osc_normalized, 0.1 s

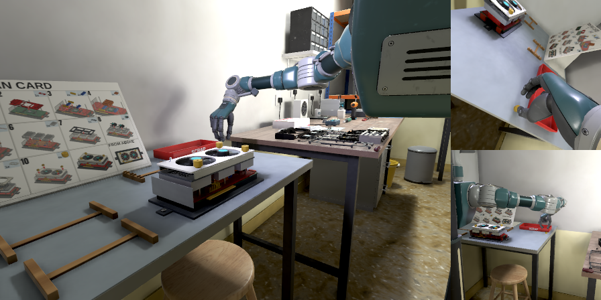R 554 -417 55, 0 1 -100, 17 98 1, 26, tips 15 26 125, 23 68 125, 6 67 125, -10 40 66, -22 39 59. Base. Camera 99 415 213, 47 -86 -22, -88 -47 -3

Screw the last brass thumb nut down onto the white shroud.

[0.009, -0.012, -0.015, 0.000, 0.000, 0.000, 0.46, 0.000, 0.000, 0.000, 0.000, 0.000, 0.000, 0.000, 0.000, 0.000, 0.000, 0.000, 0.000, 0.000, 0.000, 0.000, 0.000, 0.000, 0.000]
